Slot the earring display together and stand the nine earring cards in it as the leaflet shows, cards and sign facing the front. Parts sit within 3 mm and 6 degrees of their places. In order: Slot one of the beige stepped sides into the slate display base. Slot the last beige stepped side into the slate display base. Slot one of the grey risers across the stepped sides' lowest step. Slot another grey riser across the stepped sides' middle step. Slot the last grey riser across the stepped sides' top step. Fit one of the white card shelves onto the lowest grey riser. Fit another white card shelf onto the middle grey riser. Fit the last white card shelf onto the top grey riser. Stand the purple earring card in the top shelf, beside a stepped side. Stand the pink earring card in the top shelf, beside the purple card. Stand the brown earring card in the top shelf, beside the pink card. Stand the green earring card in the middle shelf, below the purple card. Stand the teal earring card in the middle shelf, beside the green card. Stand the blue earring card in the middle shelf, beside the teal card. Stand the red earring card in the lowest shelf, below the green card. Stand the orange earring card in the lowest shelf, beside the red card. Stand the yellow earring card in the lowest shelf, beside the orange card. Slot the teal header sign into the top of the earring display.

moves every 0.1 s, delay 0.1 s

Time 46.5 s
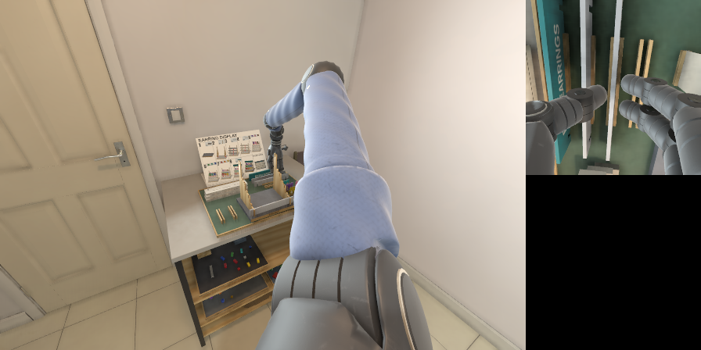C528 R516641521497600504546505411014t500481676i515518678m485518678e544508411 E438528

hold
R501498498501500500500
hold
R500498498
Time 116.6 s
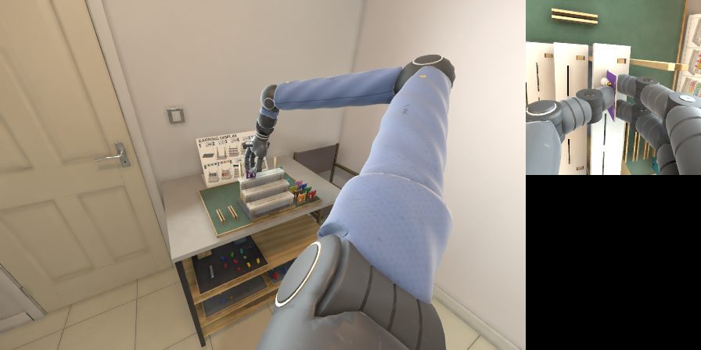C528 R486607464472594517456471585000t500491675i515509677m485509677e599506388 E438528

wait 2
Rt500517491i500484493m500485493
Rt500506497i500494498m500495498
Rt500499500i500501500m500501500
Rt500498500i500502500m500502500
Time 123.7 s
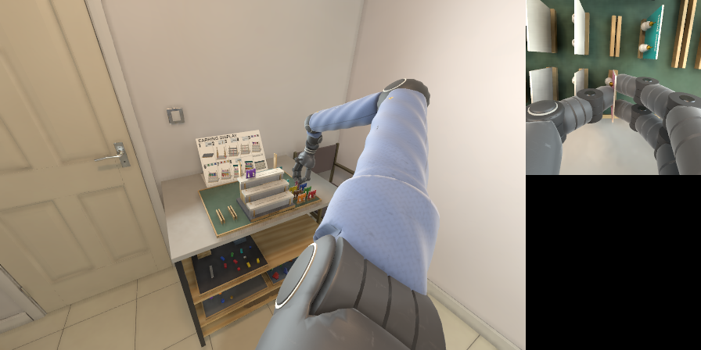C528 R551644502479598502454488588000t500491676i515509677m485509678e595518396 E438528

R499476496501500500500
R496469494501499500500
R491460490502498500500
R485455486503498499500
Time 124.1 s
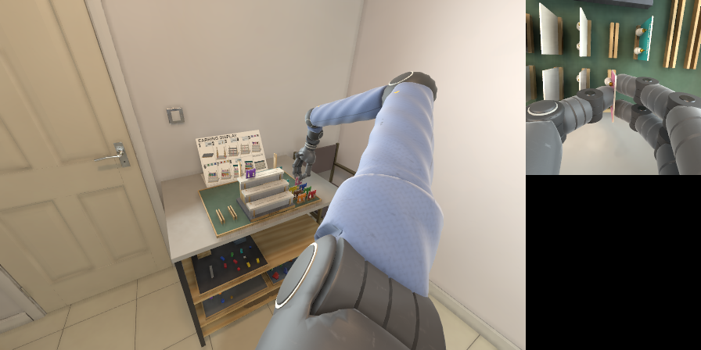C528 R551635500479598503454487588000t500491676i515509677m485509678e597513393 E438528

R482451484504498499500e503474486
R480451483504498499500e502475486
R478454480504497499500e502477486
R475458478504497499500
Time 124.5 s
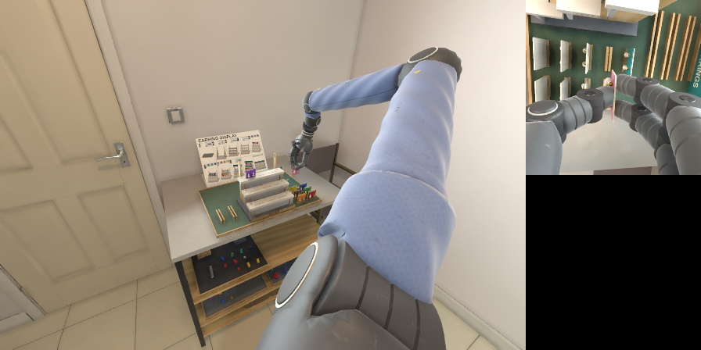C528 R543615494481598509451483585000t500491676i515509677m485509678e600500385 E438528

R470464475504498499500
R464471474504498499500
R458481473503497500500
R454490474503497500500
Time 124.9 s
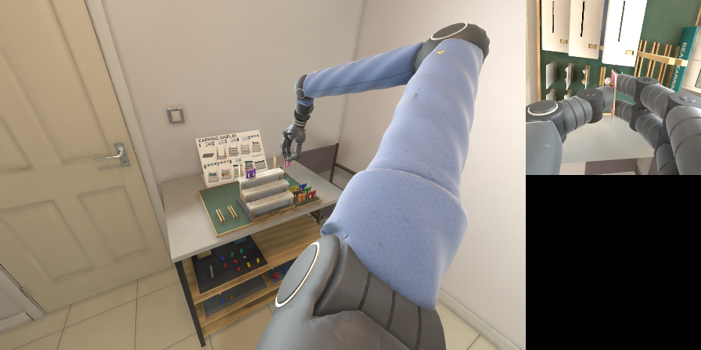C528 R530600485483597515447478582000t500491676i515509677m485509678e602491378 E438528

R452498476503498499500i500481491m500477488e492502508
R453502478503498499500e489503511
R458503481503498499500
R466503485503498500500
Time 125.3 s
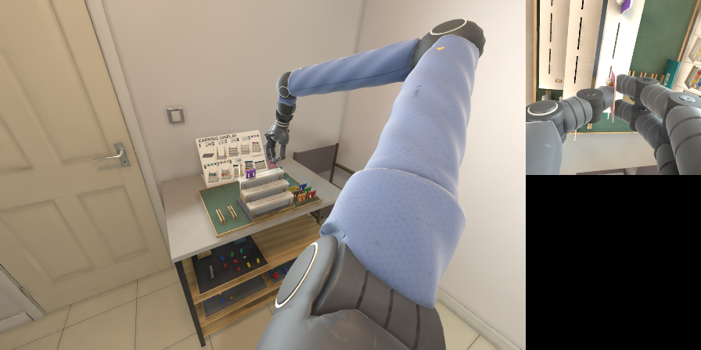C528 R510598475484597519444475579000t500491676i515509677m485509678e599491380 E438528

R480506490502498500500
R493509495
R499506498
hold
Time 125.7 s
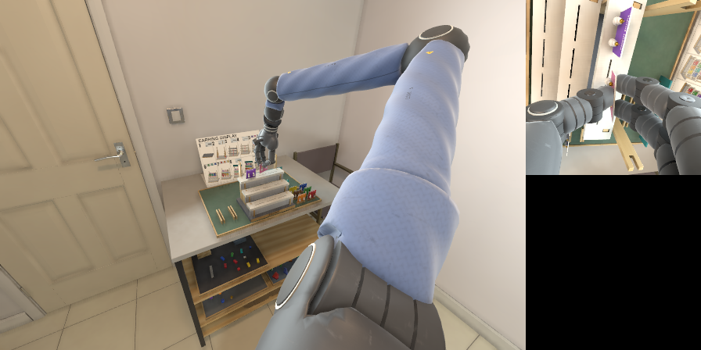C528 R501602471484596522442473577000t500491676i515509677m485509678e597493383 E438528

hold
hold
R500500499
R500503499500500499500
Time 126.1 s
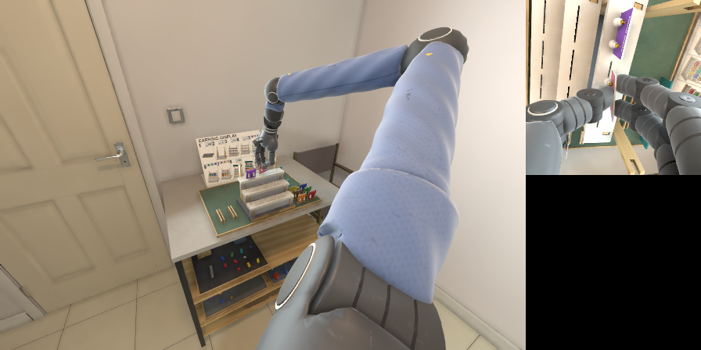C528 R500602471484596522442473577000t500491676i515509677m485509678e597493384 E438528

R500503499499500499500
R499500498499500499500
R497499497498500498500
R496499497496500497500
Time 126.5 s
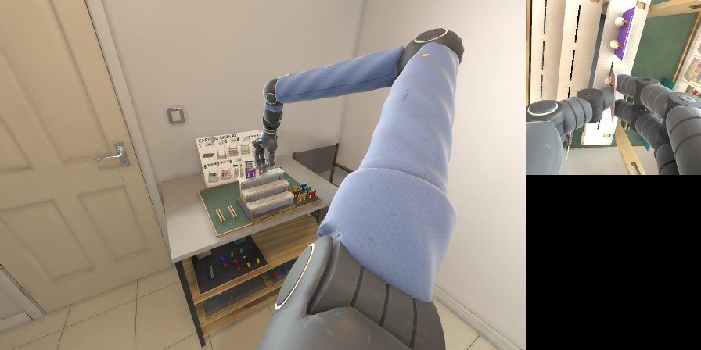C528 R500604470486597520441475577000t500491676i515509677m485509678e595494385 E438528

R495499496495501497500
R495499495496502497500
R495499495497505498500
R496499494498507499500
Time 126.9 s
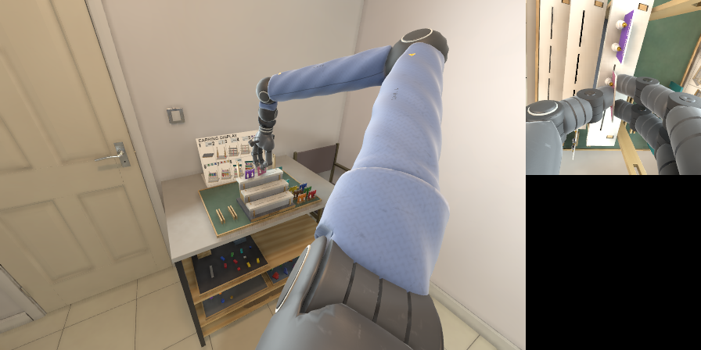C528 R498604469490598515443482580000t500491676i515509677m485508677e590493388 E438528

R495500494501508501500
R495499495504508502500
hold
R499498498
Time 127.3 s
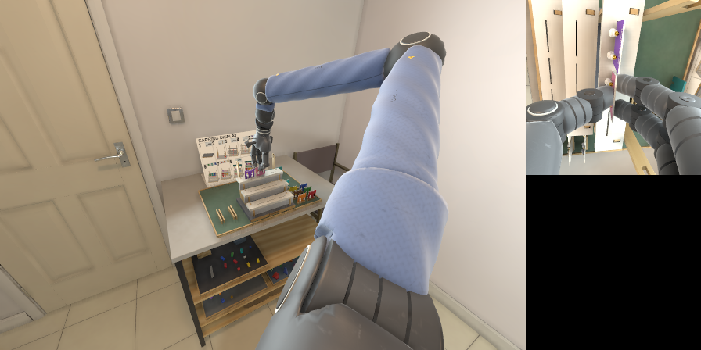C528 R496604468491598518452480585000t500491676i515509677m485508677e590495389 E438528

hold
hold
R502499500500500504500
R505500502499500508500
